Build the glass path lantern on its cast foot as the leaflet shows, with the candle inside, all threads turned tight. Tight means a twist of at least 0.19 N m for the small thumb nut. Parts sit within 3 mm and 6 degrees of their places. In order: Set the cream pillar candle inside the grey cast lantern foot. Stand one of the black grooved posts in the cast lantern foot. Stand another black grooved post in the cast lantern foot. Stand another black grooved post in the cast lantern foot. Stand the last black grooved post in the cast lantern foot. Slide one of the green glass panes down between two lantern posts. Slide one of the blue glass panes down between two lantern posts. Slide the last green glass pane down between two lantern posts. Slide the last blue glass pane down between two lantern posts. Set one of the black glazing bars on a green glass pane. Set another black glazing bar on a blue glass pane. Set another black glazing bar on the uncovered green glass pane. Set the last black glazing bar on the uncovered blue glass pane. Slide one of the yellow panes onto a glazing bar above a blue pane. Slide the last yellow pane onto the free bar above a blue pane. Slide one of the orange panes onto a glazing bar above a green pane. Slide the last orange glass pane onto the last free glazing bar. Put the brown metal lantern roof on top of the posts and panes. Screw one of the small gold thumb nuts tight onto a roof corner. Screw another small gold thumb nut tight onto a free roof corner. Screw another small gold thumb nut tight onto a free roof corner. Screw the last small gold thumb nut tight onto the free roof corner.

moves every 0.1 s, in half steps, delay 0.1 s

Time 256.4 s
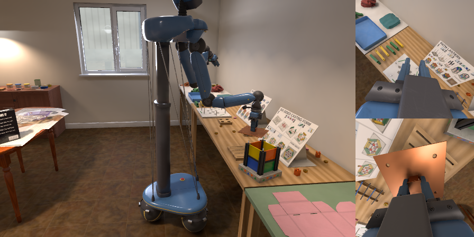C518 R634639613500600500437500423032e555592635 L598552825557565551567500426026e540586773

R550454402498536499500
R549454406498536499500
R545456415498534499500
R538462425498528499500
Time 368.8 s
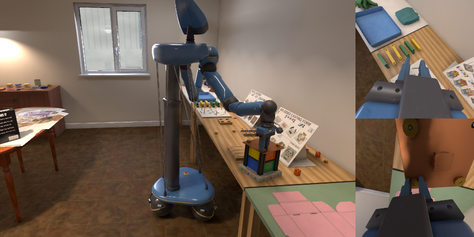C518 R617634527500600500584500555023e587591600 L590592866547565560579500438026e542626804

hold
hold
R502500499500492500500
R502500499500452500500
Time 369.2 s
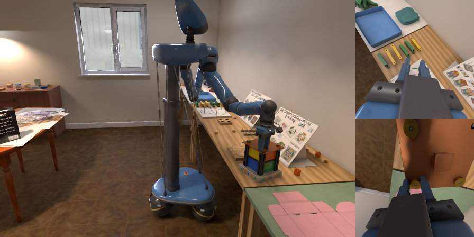C518 R616634527500600500584500555032e587591600 L590592866547565560579500438026e542626804

R500498500500408500500
R498498501500390500500
R498500501500388500500
R500500500500388500500
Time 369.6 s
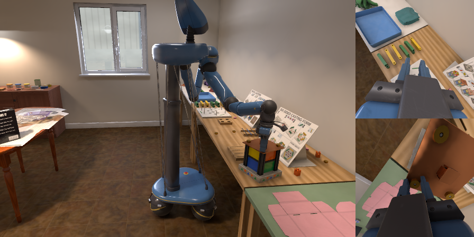C518 R616634527500600500549500587032e587591600 L590592866547565560579500438026e542626804

R500500500500386500500
R500500500500386500500
R500500500500386500500
R499498498498386501500
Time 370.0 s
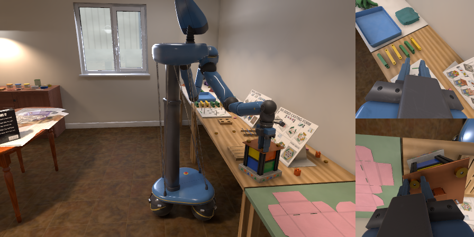C518 R616634527500600500455500589032e587591600 L590592866547565560579500438026e542626804

R499498498498388501500
R500500500501388502500
R501500502501386502500
R500500500500386500500
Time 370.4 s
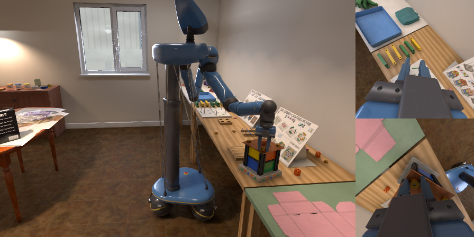C518 R616634527500600500403500523032e587590600 L590592866547565560579500438026e542626804

R500500500500388500500
R500498500500388500500
R500498500500386500500
R498500501498386501500
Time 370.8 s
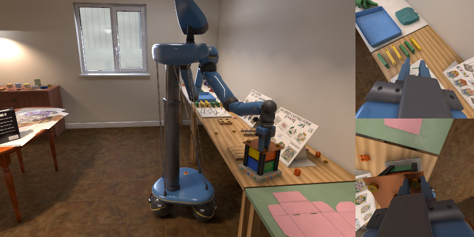C518 R617634527500600500420500440032e587590600 L590592866547565560579500438026e542626804

R498500501498396501481
R500500500500436500500
R500498500500478500500
hold
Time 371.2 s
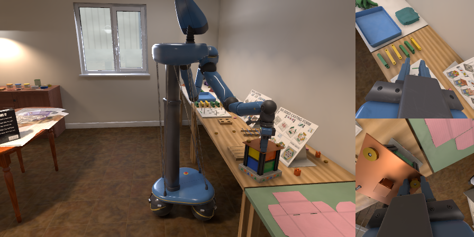C518 R616634527500600500478500402032e587591600 L590592866547565560579500438026e542626804

R500500500
hold
R500500500500508500500
R500500500500548500500
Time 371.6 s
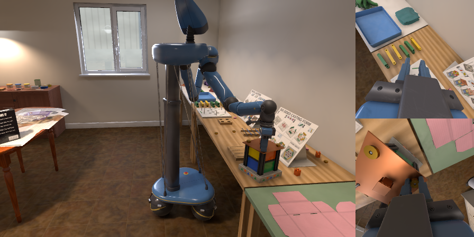C518 R616634527500600499480499402023e587591600 L590592866547565560579500438026e542626804

R500500500500590500500
R500500500502606499500
R500500500502610499500
R500500500502610499500
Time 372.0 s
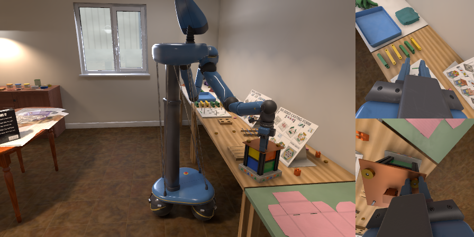C518 R616634527500600500430500429023e587591600 L590592866547565560579500438026e541626804

R500500500500610500500
R500500500499610498500
R499500498499610498500
R499500498500612497500
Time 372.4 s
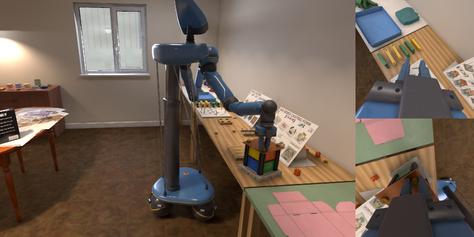C518 R617634527500600500400500495023e587591600 L590592866547565560579500438026e542626804

R499500498500604497500
R499500498500562500500
R499500498500522500500
hold
